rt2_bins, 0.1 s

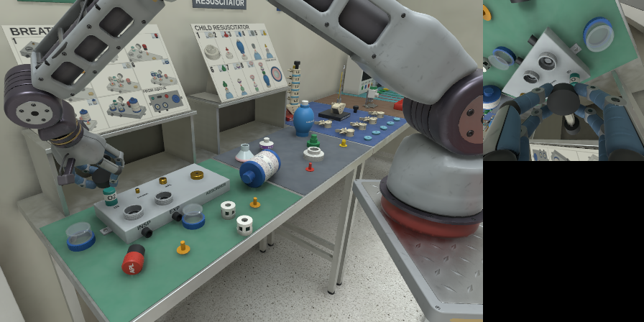R 895 -106 154, -3 -54 -84, 99 9 -9, 30, tips 20 -22 146, 18 24 146, -18 23 146, -18 -24 146. Base. Camera 556 488 472, 4 -91 -42, -100 -4 0

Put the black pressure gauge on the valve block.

0 127 122 128 119 149 155 224 128 128 128 128 128 128 128 128 128 128 128 128 128 128 128
